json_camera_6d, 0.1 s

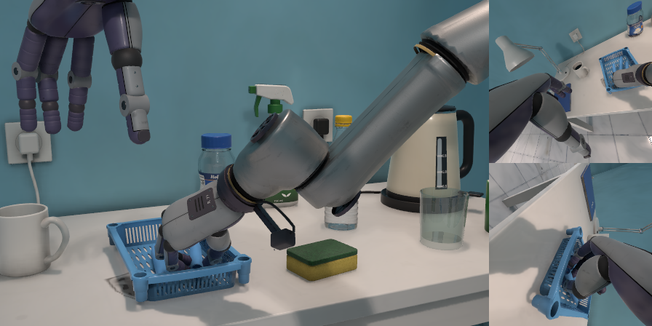R -70 146 759, -2 63 78, -98 12 -13, 13, tips 16 36 136, 24 66 138, 5 65 137, -11 28 71. L -132 -36 471, 1 98 18, 72 12 -68, 106, tips 17 12 136, 28 -115 137, 5 -116 138, -18 -116 134. Camera 310, -1 -98 -18
{"right": {"position": [-0.070, 0.146, 0.759], "rotation": [0.177, 0.770, -0.613, -0.984, 0.123, -0.130], "gripper": 0.013, "thumb": [0.016, 0.036, 0.136], "index": [0.024, 0.066, 0.138], "middle": [0.005, 0.065, 0.137], "ring": [-0.011, 0.028, 0.071]}, "left": {"position": [-0.132, -0.036, 0.471], "rotation": [0.693, -0.138, 0.708, 0.721, 0.120, -0.682], "gripper": 0.106, "thumb": [0.017, 0.012, 0.136], "index": [0.028, -0.115, 0.137], "middle": [0.005, -0.116, 0.138], "ring": [-0.018, -0.116, 0.134]}}

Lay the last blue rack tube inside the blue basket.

{"right": {"position": [-0.070, 0.146, 0.758], "rotation": [0.176, 0.770, -0.613, -0.984, 0.122, -0.130], "gripper": 0.013, "thumb": [0.016, 0.035, 0.136], "index": [0.024, 0.067, 0.138], "middle": [0.005, 0.066, 0.137], "ring": [-0.011, 0.028, 0.071]}, "left": {"position": [-0.132, -0.037, 0.471], "rotation": [0.693, -0.138, 0.707, 0.721, 0.121, -0.683], "gripper": 0.106, "thumb": [0.017, 0.012, 0.136], "index": [0.028, -0.115, 0.137], "middle": [0.005, -0.116, 0.138], "ring": [-0.018, -0.116, 0.134]}}
